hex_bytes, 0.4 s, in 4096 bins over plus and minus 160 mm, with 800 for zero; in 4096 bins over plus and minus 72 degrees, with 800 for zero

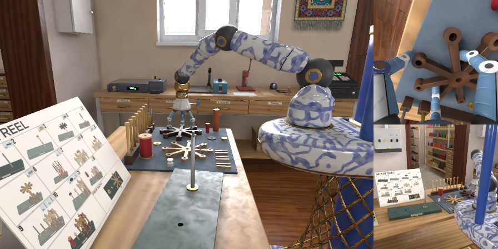R -24 379 1247, -1 100 -3, -8 -3 -100, 91, tips 0 -53 146, 47 27 147, -47 27 146. Base. Camera 405, 0 28 96, 100 0 0

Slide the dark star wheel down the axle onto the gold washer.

80680A7E28008008007768008008007F07EE7FA8167F67FF800800800
